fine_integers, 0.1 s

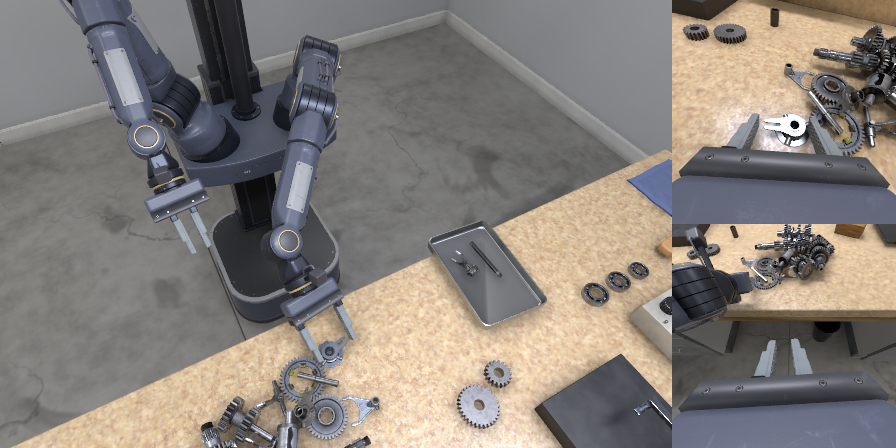R 503 -271 1032, 74 8 -67, 10 -99 0, 20. L 770 -103 920, 81 11 -58, 16 -99 4, 70. Camera 1084 -262 1753, -55 28 -79, 46 89 0
50293,-27096,103166,-28314,-1505,-12579,2046,76974,-10332,92045,-27431,-2440,-14274,6987

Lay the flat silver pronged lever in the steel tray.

50311,-27092,103158,-28322,-1511,-12581,2046,77009,-10389,92047,-27428,-2440,-14277,2987
